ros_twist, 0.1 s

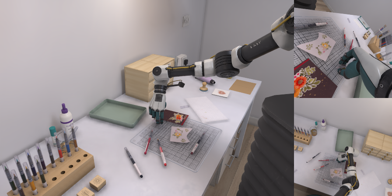R 347 -516 37, -1 -1 -100, 40 92 -1, 14, tips 15 29 125, 24 57 125, 6 59 125, -10 41 63, -21 40 57. Camera 582 357 648, -17 -87 -47, -98 19 0

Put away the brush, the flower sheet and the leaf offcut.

twist: {linear: {x: -0.002, y: 0.002, z: 0.023}, angular: {x: 0.00, y: 0.00, z: 0.00}}
gripper: {position: 0.012}
thumb: {thumb_x: 0.000, thumb_y: 0.000, thumb_z: 0.000}
index: {index_x: 0.000, index_y: 0.000, index_z: 0.000}
middle: {middle_x: 0.000, middle_y: 0.000, middle_z: 0.000}
ring: {ring_x: 0.000, ring_y: 0.000, ring_z: 0.000}
little: {little_x: 0.000, little_y: 0.000, little_z: 0.000}
